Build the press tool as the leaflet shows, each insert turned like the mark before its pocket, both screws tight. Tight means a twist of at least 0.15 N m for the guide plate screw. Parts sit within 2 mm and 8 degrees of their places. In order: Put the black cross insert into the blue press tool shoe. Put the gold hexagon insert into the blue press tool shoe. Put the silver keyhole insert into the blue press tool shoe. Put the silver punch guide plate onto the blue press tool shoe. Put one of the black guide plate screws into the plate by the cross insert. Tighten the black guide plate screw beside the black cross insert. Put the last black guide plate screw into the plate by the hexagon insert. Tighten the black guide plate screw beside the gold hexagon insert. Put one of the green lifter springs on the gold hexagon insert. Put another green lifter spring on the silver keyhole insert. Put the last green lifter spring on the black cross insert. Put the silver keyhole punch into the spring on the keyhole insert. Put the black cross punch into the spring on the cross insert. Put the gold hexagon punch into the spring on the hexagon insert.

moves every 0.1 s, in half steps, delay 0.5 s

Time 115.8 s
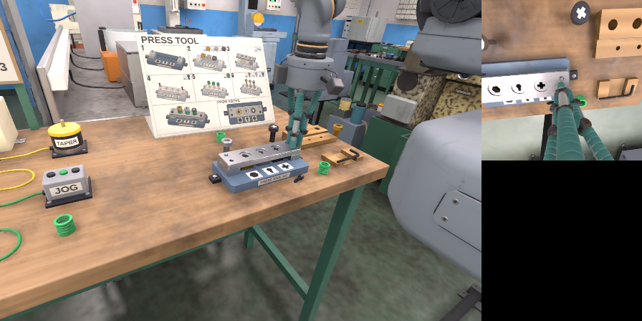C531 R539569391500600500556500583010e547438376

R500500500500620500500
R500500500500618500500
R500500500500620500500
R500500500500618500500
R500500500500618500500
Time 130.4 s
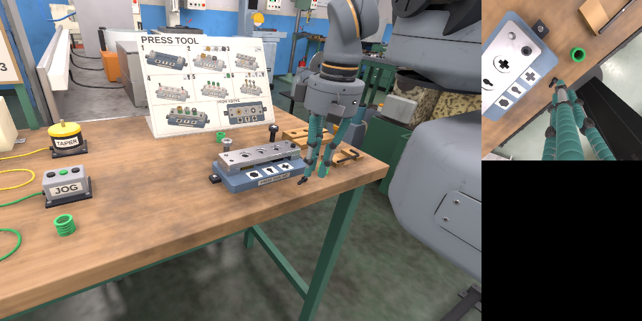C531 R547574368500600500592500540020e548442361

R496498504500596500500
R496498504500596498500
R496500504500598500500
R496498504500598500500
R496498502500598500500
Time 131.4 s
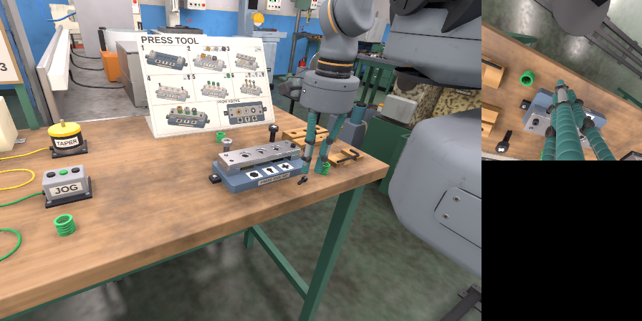C531 R545573371500600499502499400020e546441363

R498500502502528500500e498500502
R500500500e499502506
Re501500506
R500500500e500498502
Re498500504
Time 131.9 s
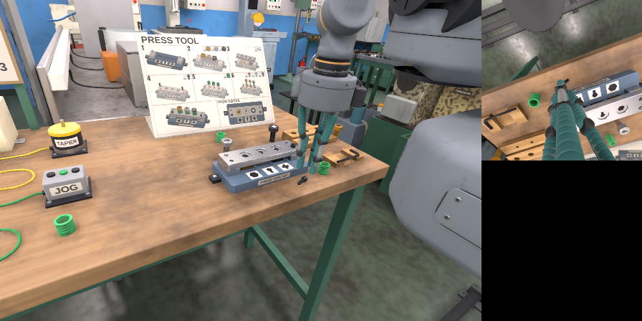C531 R544573372499600499434499424020e546441364

Re499498506
Re499500508
Re499500508
Re499500506
Re499500506
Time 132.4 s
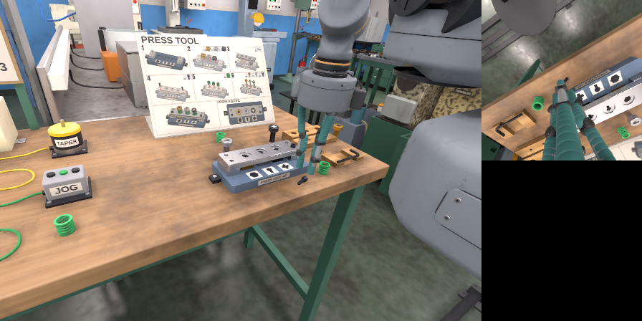C531 R544573372499600500426499433020e546441364

Re499500506
R502500498e501502506
hold
Re499500494
Re498500496
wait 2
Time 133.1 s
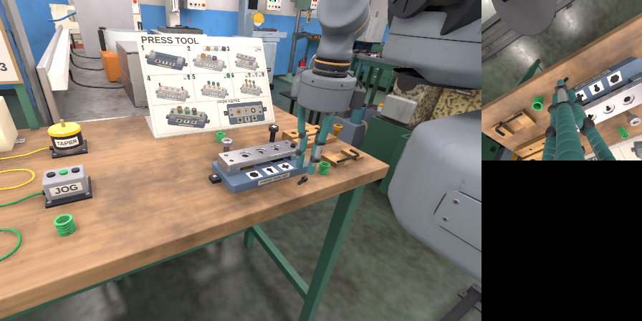C531 R544573372499600500426499433020e546441364

R498516502500496500500
R498534504500494500500
R498538502
R498532500
R500522500
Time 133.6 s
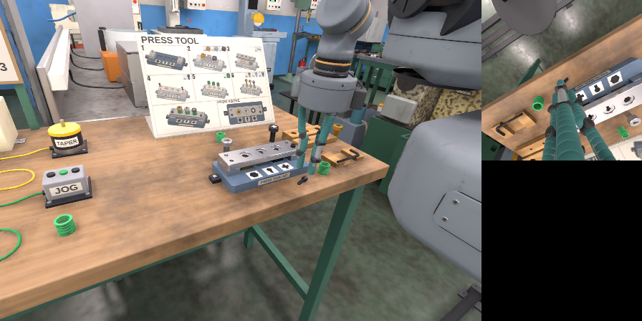C531 R544573372500600500426500433020e546441363

R500512500
R500504502
hold
R500500500500500500480
hold
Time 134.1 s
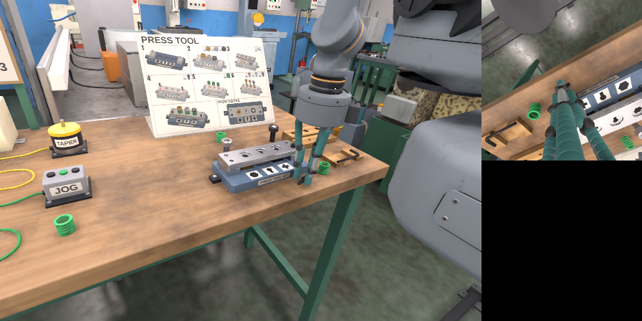C531 R544581372499600500428499431020e545448364

hold
hold
hold
hold
hold
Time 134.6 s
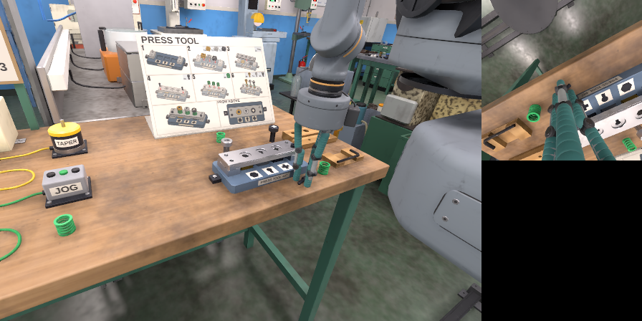C531 R544582372499600500428500431017e545450364

hold
hold
hold
R500500502
hold
hold
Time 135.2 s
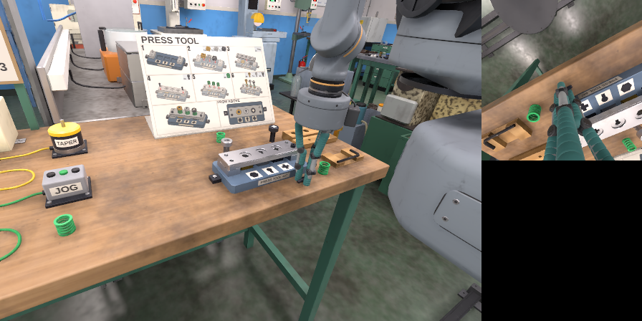C531 R544582372499600500428500431011e545450364

hold
R498478500500498500500
R498458500500492500500
R496452498500476500500
R494454497500458500500
R490466497500434498500
R488484495500414500500
R485492493500402500500
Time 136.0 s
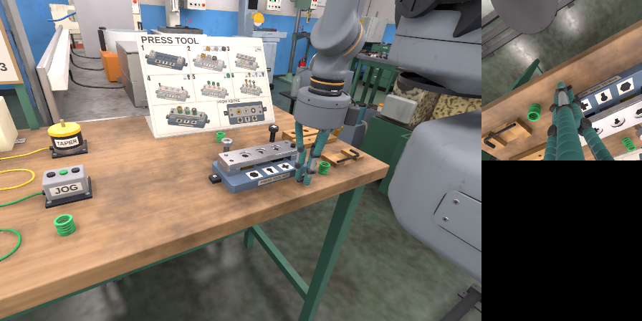C531 R544580372500600500428500431011e545448364

R484492497502402500500
R488496497500424500500
R492498497500446502500
R494498499500456502500
R494498499502458500500
